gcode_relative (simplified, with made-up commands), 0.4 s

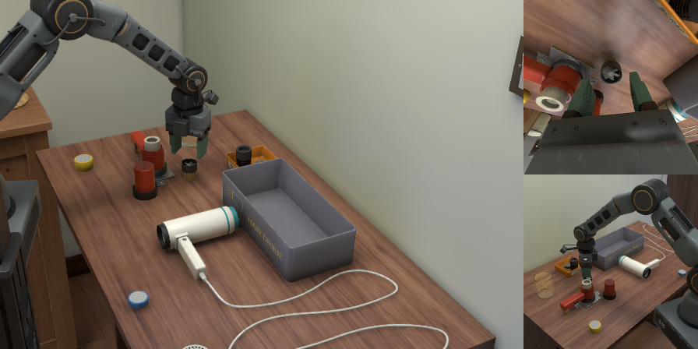R 313 -436 86, 0 1 -100, -43 -90 -1, 56. Base. Camera -1198 -422 919, 85 -11 -51, -11 -99 3

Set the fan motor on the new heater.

G91 G1 X0.1 Y0.2 Z-4.5
